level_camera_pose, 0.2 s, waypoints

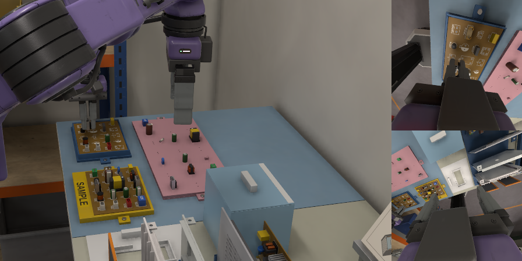R -9 369 861, 0 100 0, 9 0 -100, 94. L -251 626 1309, 0 100 0, 96 0 27, 11. Base. Camera 1484, 2 44 90, 100 -4 0
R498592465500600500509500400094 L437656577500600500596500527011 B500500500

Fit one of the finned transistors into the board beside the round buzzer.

L434661576500600500596500527007
